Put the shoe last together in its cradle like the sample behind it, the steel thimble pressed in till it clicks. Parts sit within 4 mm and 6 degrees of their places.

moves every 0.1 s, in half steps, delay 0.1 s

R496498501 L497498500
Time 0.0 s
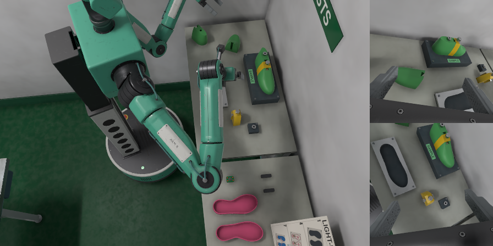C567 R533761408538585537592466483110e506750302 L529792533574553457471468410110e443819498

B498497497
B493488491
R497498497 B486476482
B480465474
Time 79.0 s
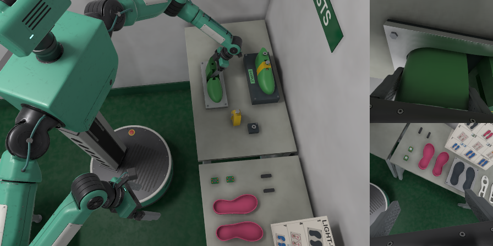C567 R462725279553585501556466424110e369713219 L519844476449586494509499400090e473746501

L497488500
hold
hold
hold
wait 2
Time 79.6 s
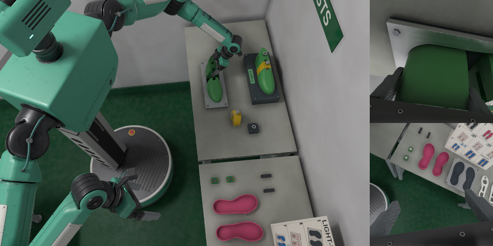C567 R462725279553585501556466424110e369713219 L519842476449586494510499400090e472745502

L497494497
hold
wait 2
L500492500
L500488500
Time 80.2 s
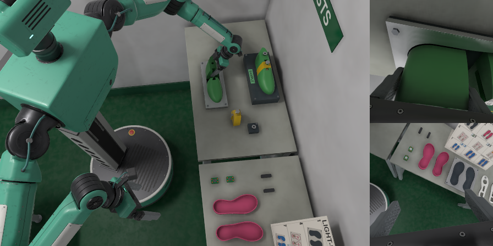C567 R462725279553585501556466424110e369713219 L519842476449586494510499400090e472745502

L499496499
L497510500
L497518500
L499514501
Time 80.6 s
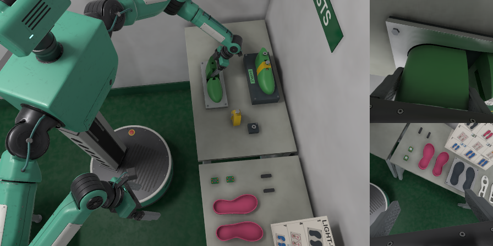C567 R461725279553585501556466424110e369713219 L519843476449586494510499400090e472745502

L499506501
hold
hold
hold
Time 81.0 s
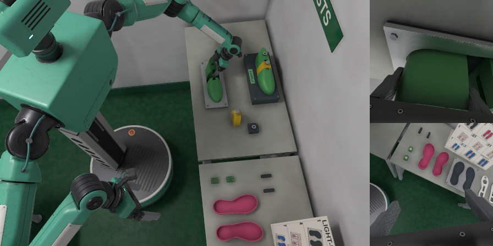C567 R461725278553585501556466424110e369713219 L519845476449586495510499400090e473747500

L499494501
L499488501
L499484501
L497482500
hold
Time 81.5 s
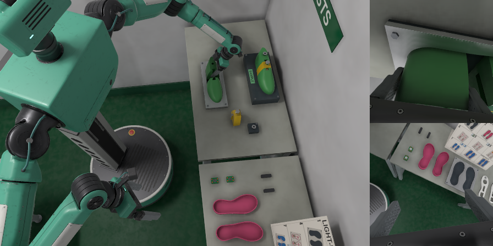C567 R462725279553585501556466424110e369713219 L519844476449586494509499400090e472746501

hold
hold
hold
L500500497500500497500
L500504497
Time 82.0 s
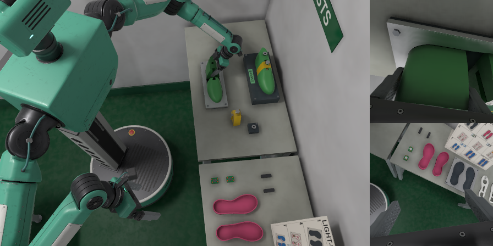C567 R462725279553585501556466424110e369713219 L519842477449586494510499400090e472745502

L497508497
L499508499
L497504500
hold
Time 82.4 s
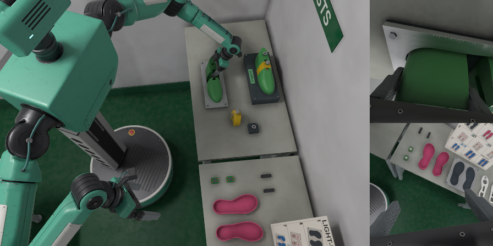C567 R462725279553585501556466424110e369713219 L519845476450586494510499400090e472746501

hold
L499498501
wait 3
L499498501499500499517
hold
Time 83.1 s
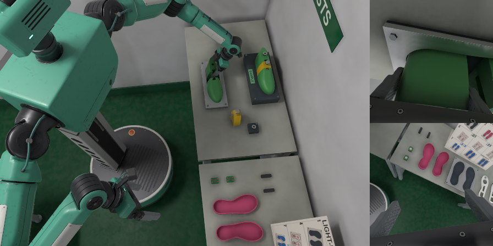C567 R461725278553585501556466424110e369713219 L519845476450586494510499400090e472746501

hold
L497498500
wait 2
L510478502501500499500e510486502
L523456503501502496500
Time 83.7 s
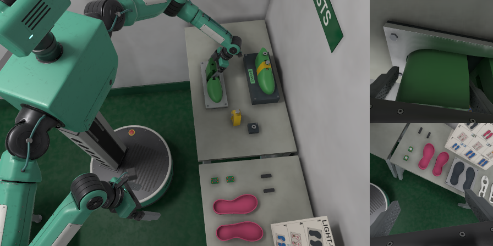C567 R462725278553585501556466424110e369713219 L519845476450586494510499400107e472746501

L541434499500506486500
L548424492500510477500
L553418480502514470500
L550422466502514468460
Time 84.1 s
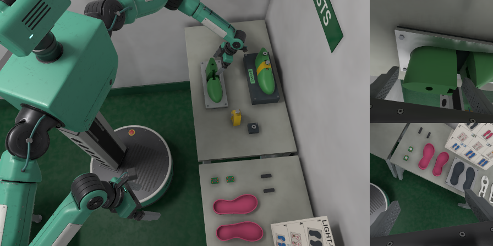C567 R462725279553585501556466424110e369712219 L527833476458591497505499400107e473739505

L548432451499514467460
L542442443498514466460
L535452430496516467477
L530460427496514467500
